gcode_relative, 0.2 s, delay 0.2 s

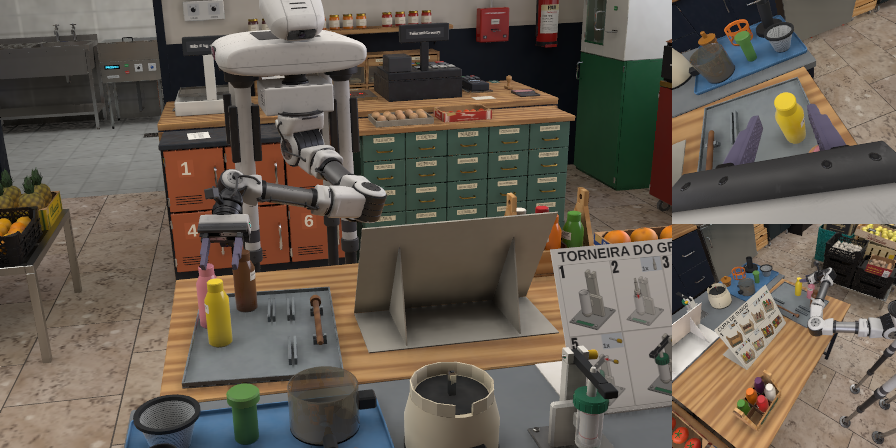R 825 -288 173, 82 -22 -53, -26 -96 0, 58. Base. Camera 2371 -331 776, -93 18 -33, 21 98 -4

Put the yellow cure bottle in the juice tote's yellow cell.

G91 G1 X16.6 Y-5.5 Z-10.2 A0.0 B0.0 C0.0 S48.2
